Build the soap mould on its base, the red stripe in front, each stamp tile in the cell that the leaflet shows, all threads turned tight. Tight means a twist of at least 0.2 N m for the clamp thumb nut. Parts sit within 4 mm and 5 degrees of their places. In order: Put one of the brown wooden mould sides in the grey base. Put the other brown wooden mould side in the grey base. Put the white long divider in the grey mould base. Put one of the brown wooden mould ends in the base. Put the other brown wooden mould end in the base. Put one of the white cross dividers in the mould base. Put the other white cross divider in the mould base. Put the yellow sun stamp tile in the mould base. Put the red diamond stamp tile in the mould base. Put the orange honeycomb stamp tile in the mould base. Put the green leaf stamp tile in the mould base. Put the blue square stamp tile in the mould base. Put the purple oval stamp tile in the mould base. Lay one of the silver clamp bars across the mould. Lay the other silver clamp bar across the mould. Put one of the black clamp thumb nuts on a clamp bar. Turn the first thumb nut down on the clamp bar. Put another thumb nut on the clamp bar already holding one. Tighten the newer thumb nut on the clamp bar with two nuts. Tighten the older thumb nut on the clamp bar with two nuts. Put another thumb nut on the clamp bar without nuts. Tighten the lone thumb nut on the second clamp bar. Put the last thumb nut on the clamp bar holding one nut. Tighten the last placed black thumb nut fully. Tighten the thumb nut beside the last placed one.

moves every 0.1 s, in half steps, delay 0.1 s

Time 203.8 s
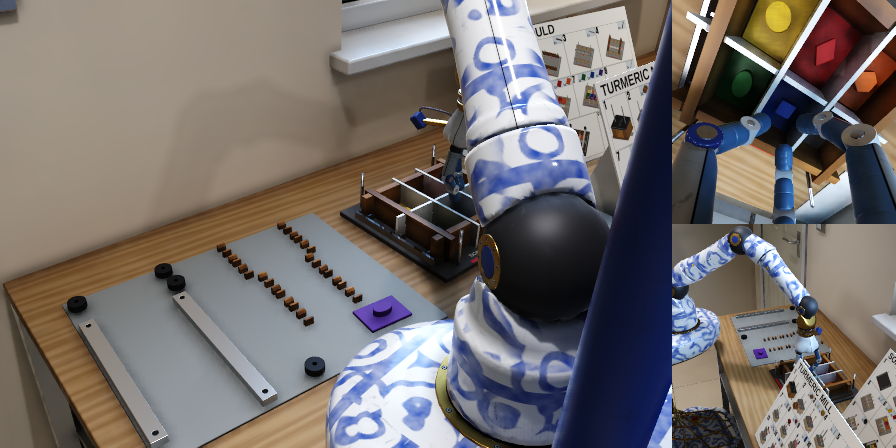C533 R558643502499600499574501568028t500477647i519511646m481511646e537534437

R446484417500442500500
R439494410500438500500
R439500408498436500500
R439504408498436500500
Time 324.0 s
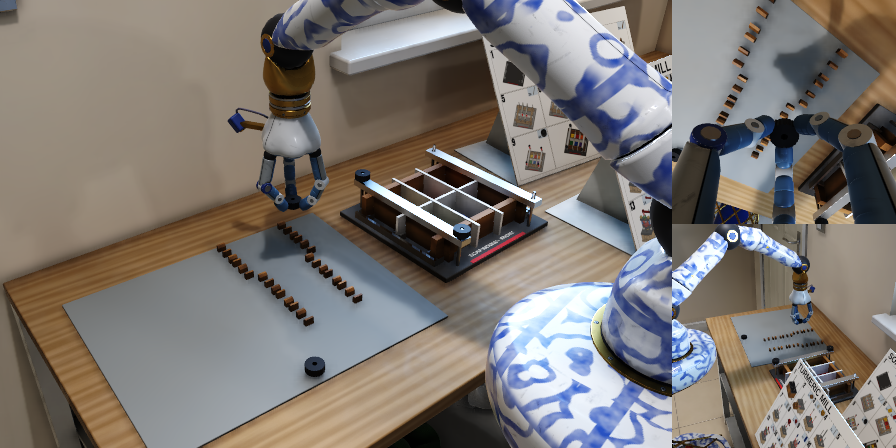C533 R487633480500600500577500563021t500482646i517509646m484509646e533534424

B499445500
B499442500
B499442500
B499446500
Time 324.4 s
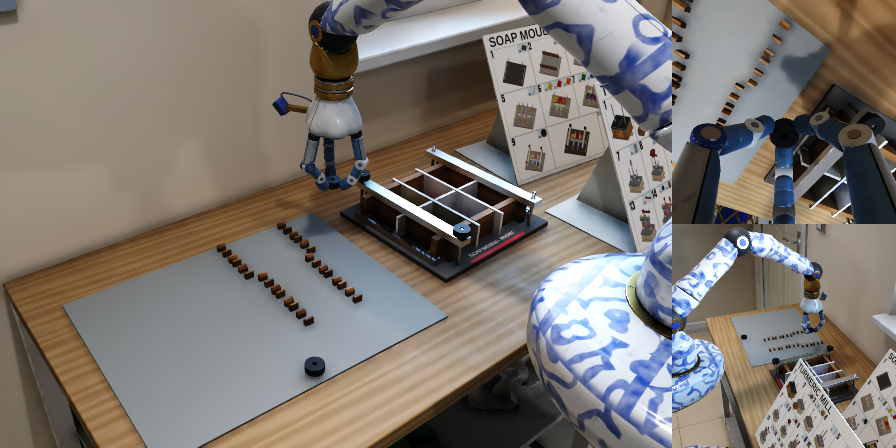C533 R503633497500600500577500564021t500482646i517509646m484509646e549534440

B499451500
B500459500
B500469500
B500481500
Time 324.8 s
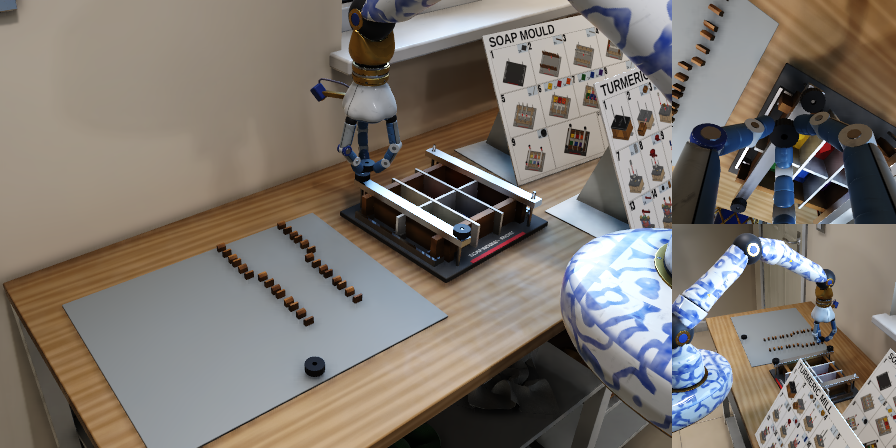C533 R515633509499600500577500564021t500482646i517509646m484509646e563534455

B499492500
hold
hold
hold
